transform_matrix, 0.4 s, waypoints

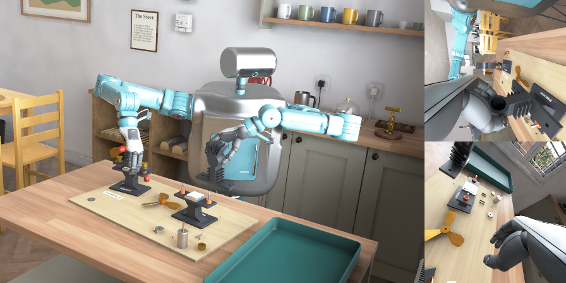R 510 -328 161, -15 -17 -97, 83 52 -22, 27, tips 15 26 124, 21 68 125, 4 67 125. L 493 -43 219, 56 -37 -74, 52 85 -3, 38, tips 15 -20 124, 21 -72 125, 4 -73 125. Base. Camera 1917 53 707, -95 -8 -29, -10 99 7
right matrix: -0.538 0.829 -0.152 0.510 0.841 0.515 -0.167 -0.328 -0.060 -0.218 -0.974 0.161; gripper: 0.027; thumb: 0.015 0.026 0.124; index: 0.021 0.068 0.125; middle: 0.004 0.067 0.125
left matrix: -0.642 0.522 0.561 0.493 0.367 0.852 -0.373 -0.043 -0.673 -0.033 -0.739 0.219; gripper: 0.038; thumb: 0.015 -0.020 0.124; index: 0.021 -0.072 0.125; middle: 0.004 -0.073 0.125
base: 0.000 0.000 0.000

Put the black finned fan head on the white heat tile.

right matrix: -0.633 0.727 -0.266 0.509 0.757 0.653 -0.014 -0.390 0.164 -0.210 -0.964 0.127; gripper: 0.028
left matrix: -0.607 0.503 0.615 0.525 0.362 0.864 -0.350 -0.092 -0.707 0.010 -0.707 0.233; gripper: 0.024; thumb: 0.017 -0.047 0.117; index: 0.020 -0.053 0.121; middle: 0.004 -0.064 0.123
base: 0.000 -0.001 0.000
